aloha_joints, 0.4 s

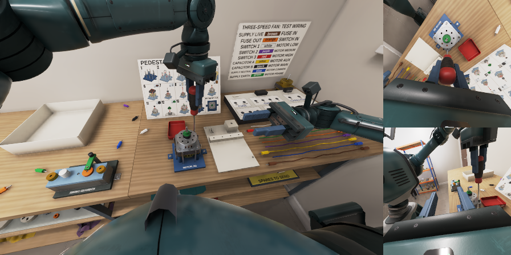R joints 90 92 -106 119 -1 63 -105, 325 -215 241, 0 100 0, 100 0 0, 48. L joints 115 -3 -98 68 117 -91 10, 452 -80 252, -1 0 -100, 86 50 -1, 29. Torso joints 383. Base. Head -10 45. Camera 109 -13 473, 70 -12 -71, -17 -99 0
[2.001, -0.046, -1.708, 1.191, 2.036, -1.592, 0.169, 0.26, 1.577, 1.608, -1.845, 2.072, -0.011, 1.104, -1.837, 0.44, 0.383, 0.000, 0.000, 0.000, -0.166, 0.785]

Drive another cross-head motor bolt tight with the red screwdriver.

[1.935, -0.039, -1.620, 1.191, 1.939, -1.648, -0.742, 0.00, 1.578, 1.607, -1.844, 2.071, -0.010, 1.104, -1.836, 0.44, 0.382, 0.000, 0.000, 0.000, -0.165, 0.785]
